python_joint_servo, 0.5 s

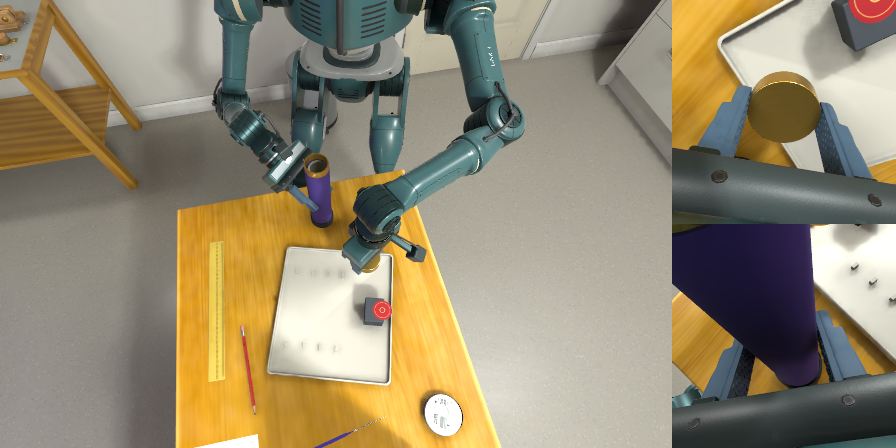R joints 15 15 -23 120 -131 78 155, 430 -15 103, 34 73 -60, 90 -43 0, 48. L joints 71 19 -68 69 -111 97 99, 558 105 89, 0 -2 -100, 80 -60 1, 53. Torso joints 329. Base. Camera 832 91 778, -45 -8 -89, -13 99 -2
right.servo_j([0.255, 0.265, -0.402, 2.096, -2.290, 1.353, 2.710])
right.gripper.move(0.048)
left.servo_j([1.244, 0.325, -1.193, 1.212, -1.945, 1.686, 1.730])
left.gripper.move(0.053)
torso.move(0.329)
base.move(0.000, 0.000, 0.000)

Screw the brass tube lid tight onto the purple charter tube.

right.servo_j([0.253, 0.265, -0.402, 2.096, -2.290, 1.352, 2.709])
right.gripper.move(0.039)
left.servo_j([1.521, 0.319, -1.327, 1.433, -1.634, 1.771, 2.110])
left.gripper.move(0.043)
